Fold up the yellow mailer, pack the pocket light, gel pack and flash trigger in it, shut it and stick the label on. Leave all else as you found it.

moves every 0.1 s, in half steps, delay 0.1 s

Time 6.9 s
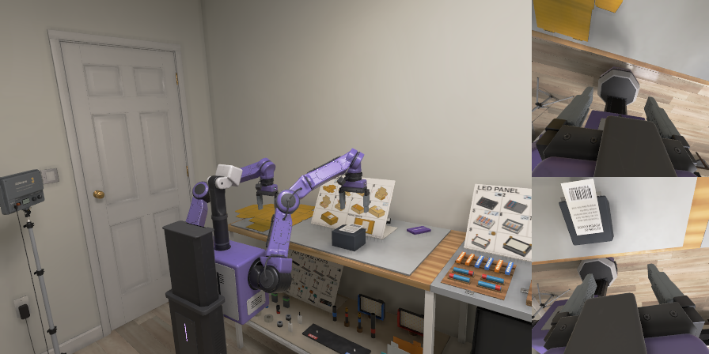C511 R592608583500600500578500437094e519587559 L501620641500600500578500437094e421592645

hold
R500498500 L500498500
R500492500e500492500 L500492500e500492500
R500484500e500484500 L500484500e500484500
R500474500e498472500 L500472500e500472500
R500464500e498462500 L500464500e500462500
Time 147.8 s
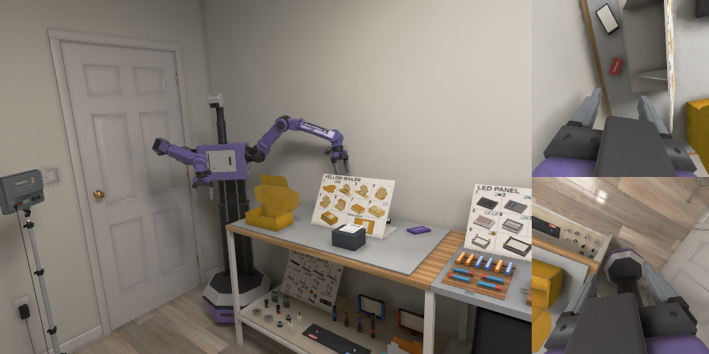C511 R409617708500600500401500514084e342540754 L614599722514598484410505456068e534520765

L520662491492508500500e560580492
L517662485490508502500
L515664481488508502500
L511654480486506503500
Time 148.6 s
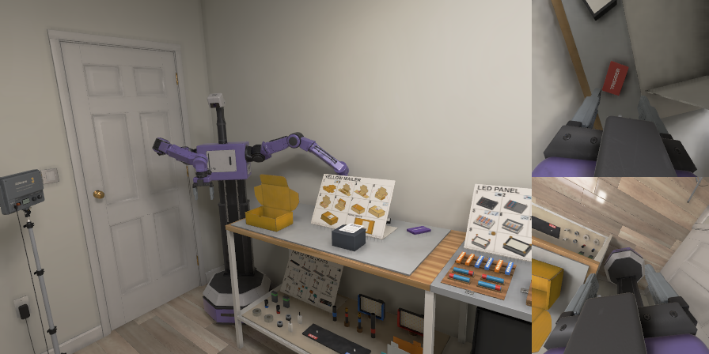C511 R409617707500600500401500514084e342540754 L620644719510596475408500462068e550546764

hold
hold
hold
hold
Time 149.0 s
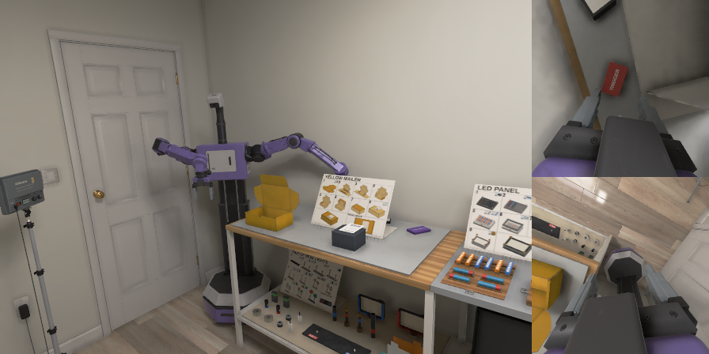C511 R409617707500600500401500514084e342540754 L619645719511596475408500462068e550546764

L502498502
hold
hold
hold
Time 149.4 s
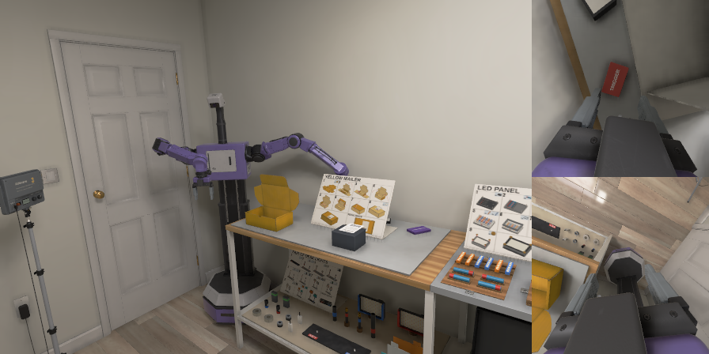C511 R409617707500600500401500514084e342540754 L620645719511596475408500462068e550546764

hold
L514530497
L526560493500502500500
L534572491
L532564491
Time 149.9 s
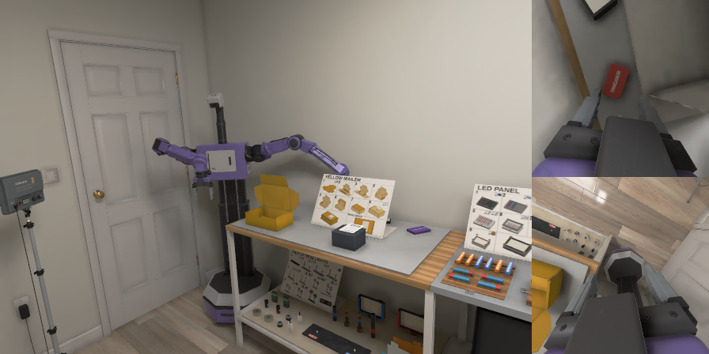C511 R408617708500600500401500514084e342540754 L621648718510596475407500462068e552551764

L522544495
L512528498
hold
hold
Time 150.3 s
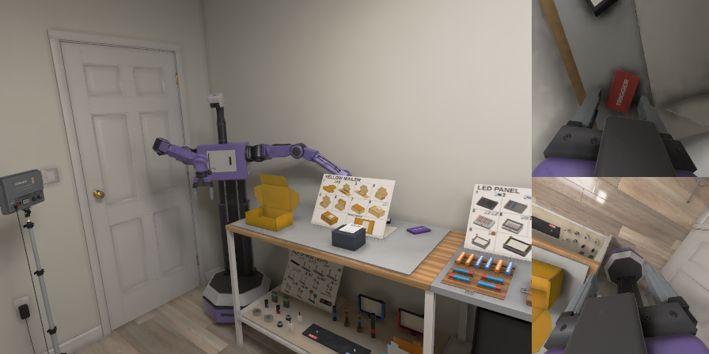C511 R409617707500600500401500514084e342540754 L625657717510596475407500463068e554563765

hold
L500502500500500500460
hold
hold
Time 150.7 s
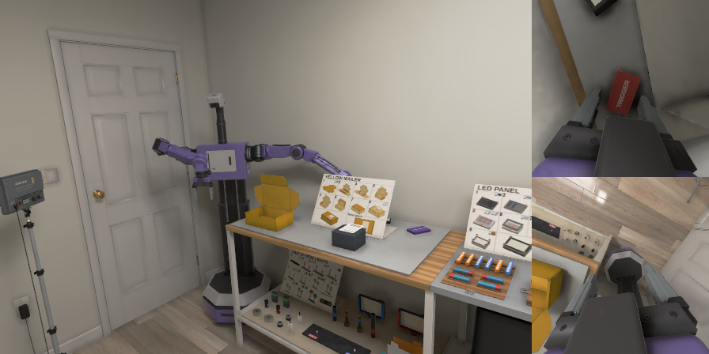C511 R409617707500600500401500514084e342540754 L625658717510596475407500463043e554564765

hold
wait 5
L498498500
hold
hold
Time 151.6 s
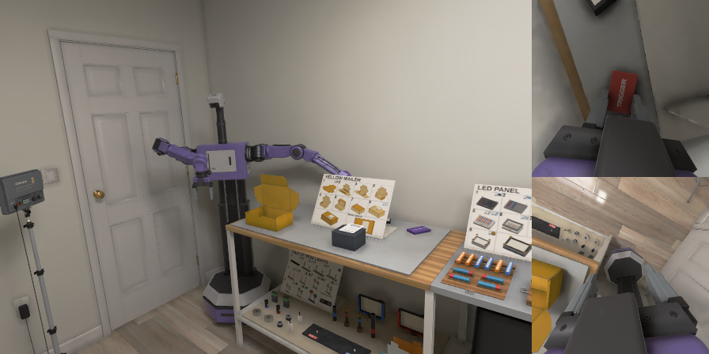C511 R409617707500600500401500514084e342540754 L625658717511596475407500463041e554564765

hold
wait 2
Le509502514
Le513502527
L500500502e520506537
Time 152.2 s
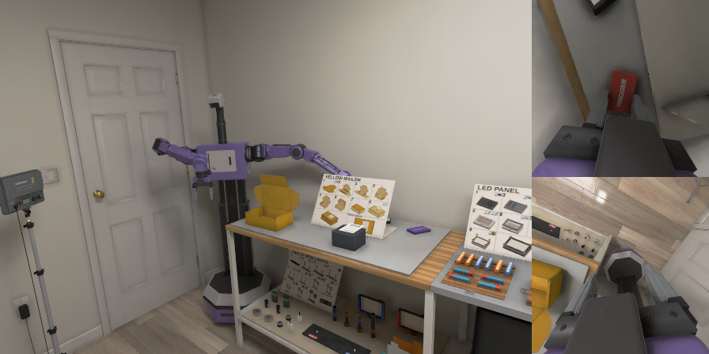C511 R409617707500600500401500514084e342540754 L625658717510596475407500463041e554564765

Le518508537
Le515510535
Le515512533
Le513514533
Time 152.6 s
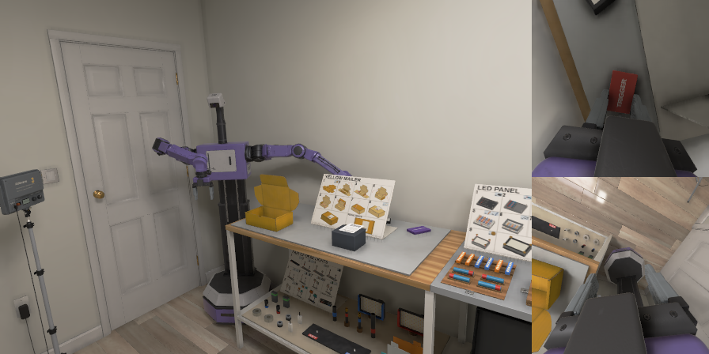C511 R409617708500600500401500514084e342540754 L625658717510596475407500463041e557565771

Le511516534
Le509522534
Le507524530
hold
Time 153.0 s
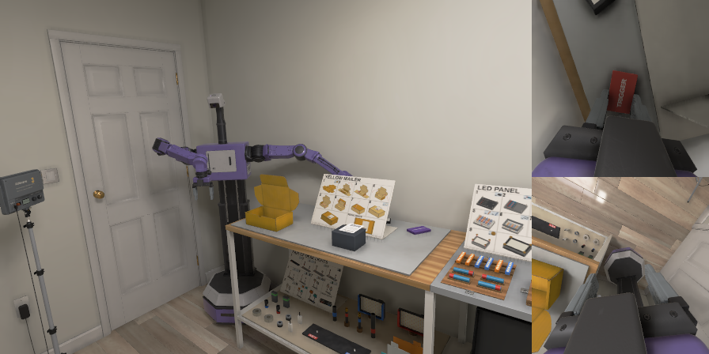C511 R409617707500600500401500514084e342540754 L625658717510596475407500463041e559567776

Le503518520
hold
L494486502500500502500e510522540
L490464506e513530566
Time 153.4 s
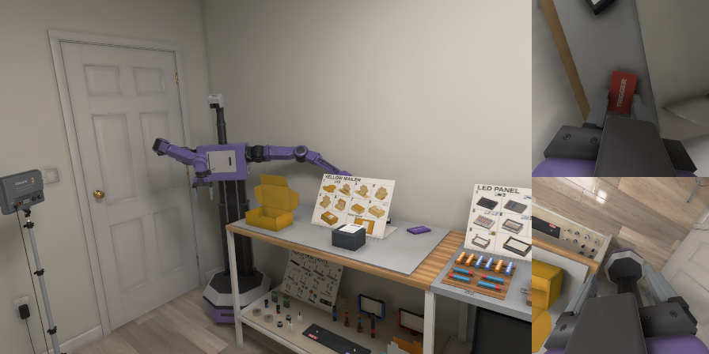C511 R409617707500600500401500514084e342541754 L625658717510596475407500463041e560570779

L488426508502496502500
L493384516506488502500
L499344520508482500500
L495334522510480500500
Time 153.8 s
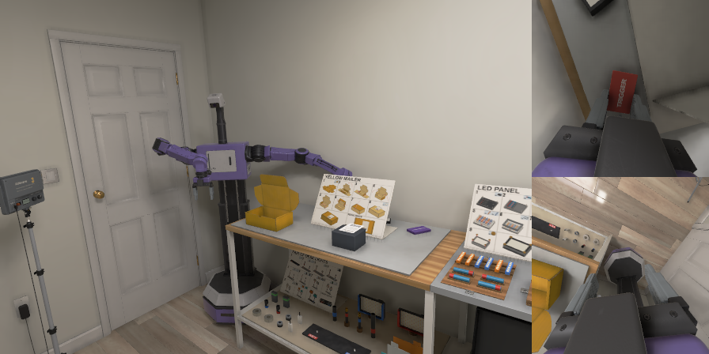C511 R409617707500600500401500514084e342540754 L622650718508597476408498462041e561575789

L489336520510480498500
L483340517508484496500
L502502504502500500500
hold
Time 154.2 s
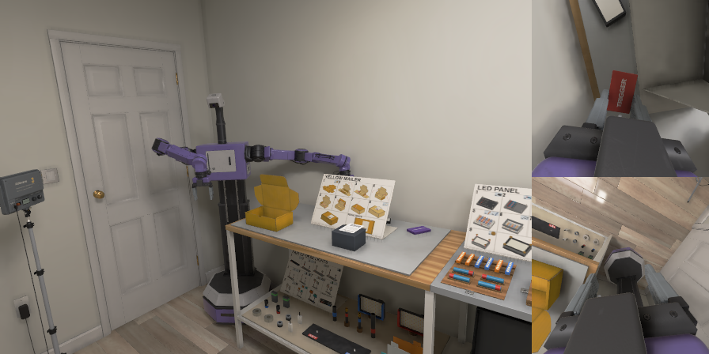C511 R408618707500600500401500514084e342540754 L621633720510597480411500455041e562575794

hold
hold
hold
L509462482
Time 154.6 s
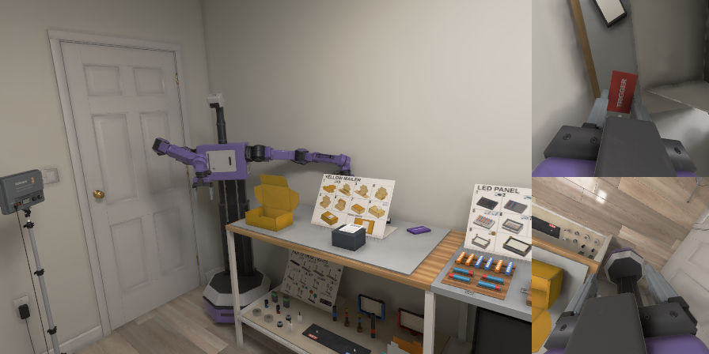C511 R409617707500600500401500514084e342540754 L622632720510597480411500455041e562575795

L519422465
L516382461
R498500500 L507366474
L495358486
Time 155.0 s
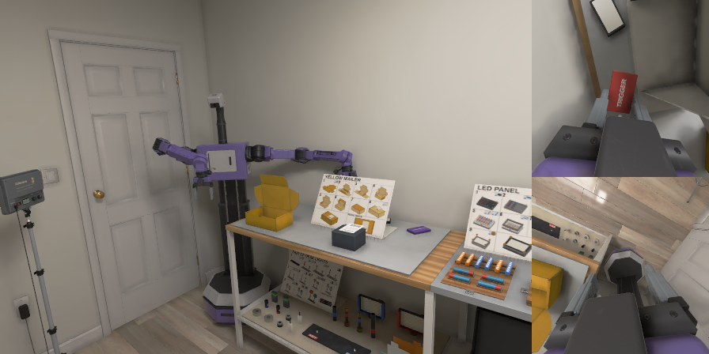C511 R409617708500600500401500514084e342540754 L624623716510597480411500455041e562571789

L488356496
L480356497
L470360493
L459364484
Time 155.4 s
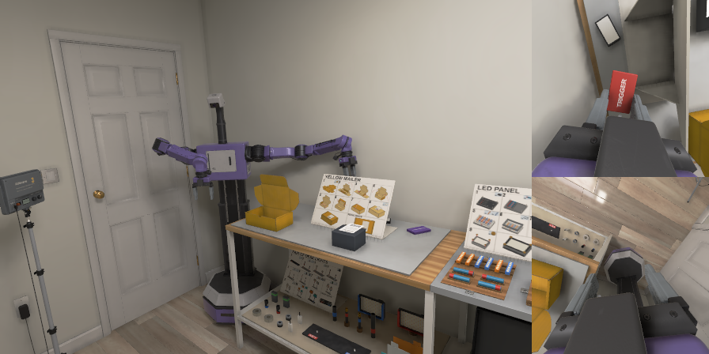C511 R409617708500600500401500514084e342540754 L622598714510597479411500455041e561566784

L447370470
R500500500 L434386451
L423404435500498500500
L415428417500496500500
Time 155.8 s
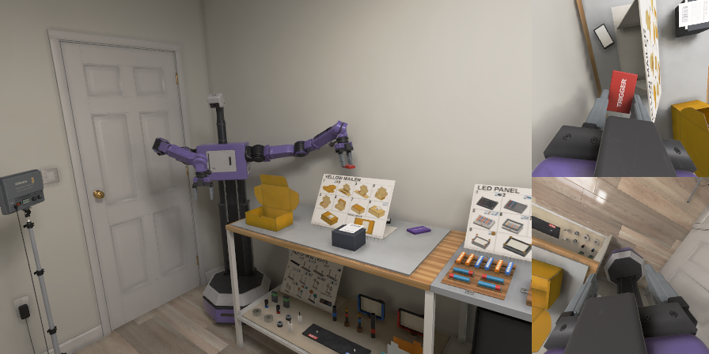C511 R409617708500600500401500514084e342540754 L616580711510597479411500455041e560561780

L406450408500494500500
L400468402500492500500
L396480402500490500500
L394488404500486500500
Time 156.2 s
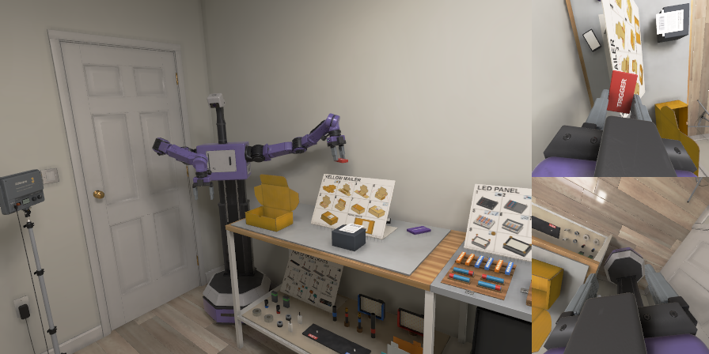C511 R409617708500600500401500514084e342540754 L602571697511597480412500453041e556554772

L390492408498484500500
L386496412498482500500
L383498417498480500500
L377500425500478502500e466484453
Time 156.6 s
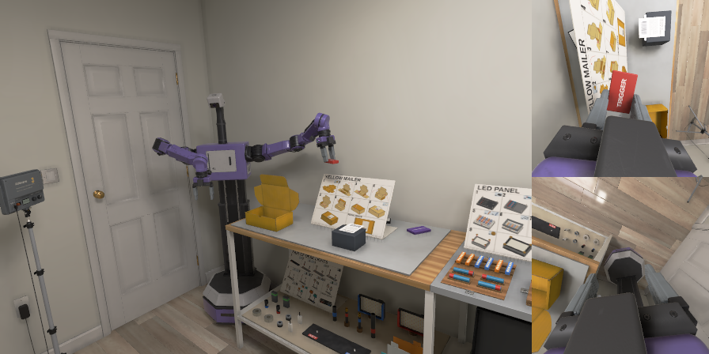C511 R409617708500600500401500514084e342540754 L585569682513597481416501446041e552550765

L373504433500476502500
L370508443500474502500
L366512455498470500500
L365518469498468500500
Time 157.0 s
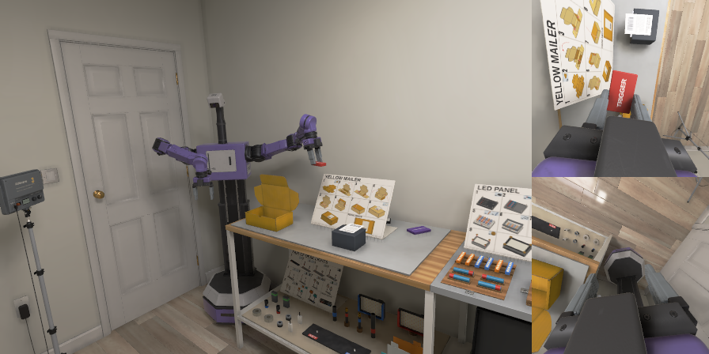C511 R409617707500600500401500514084e342540754 L565570671515597483424500435041e547547758

L363524481500466500500
L364530493500466502500e481490481
L364534503500464502500e483494483
L366540513500464502500
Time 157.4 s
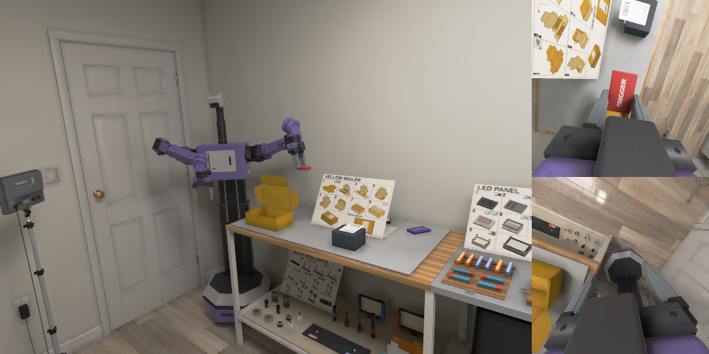C511 R409617708500600500401500514084e342540754 L544573667518597485437500422041e543544754

L369544521500464502500
L371546527500464502500
L377544529500466502500
L411532522500474500500e481490485
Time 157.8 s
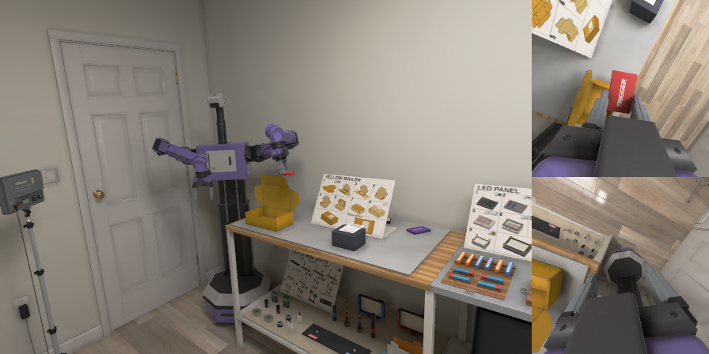C511 R409617707500600500401500514084e342540754 L523580669520597489453500412041e541543752

L448520512
L482508505
hold
hold
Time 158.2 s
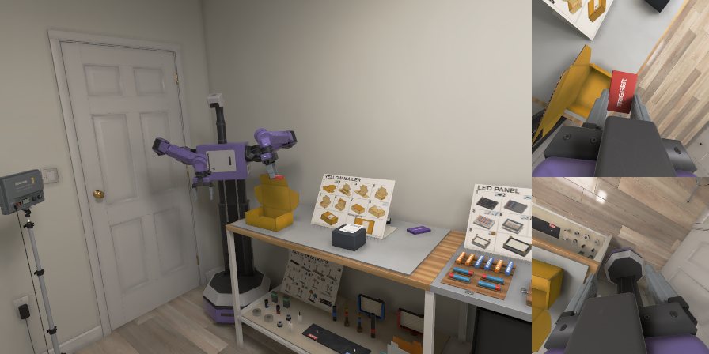C511 R409617707500600500401500514084e342540754 L511584672522597491464500407041e538542750

hold
L498498500e496490502
Le490470508
Le482450513
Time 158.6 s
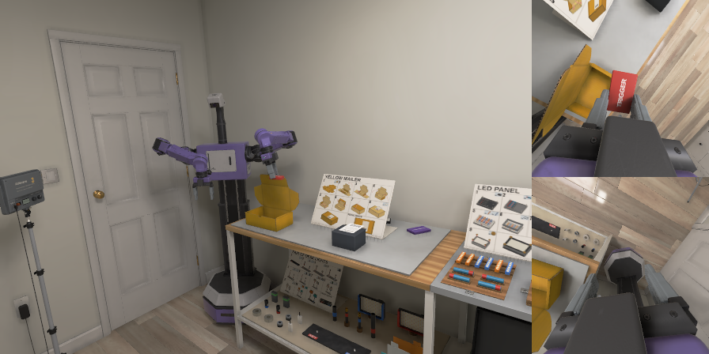C511 R409617708500600500401500514084e342540754 L511584672521597491464500407041e538542750

Le475436517
Le469430519
Le461428520
Le453426518
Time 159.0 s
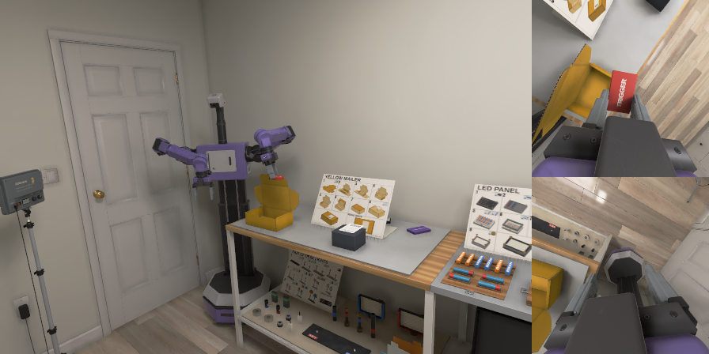C511 R409617708500600500401500514084e342540754 L511584672522597492463500407041e535533753

Le445428518
Le437430517
Le431434515
Le422438513
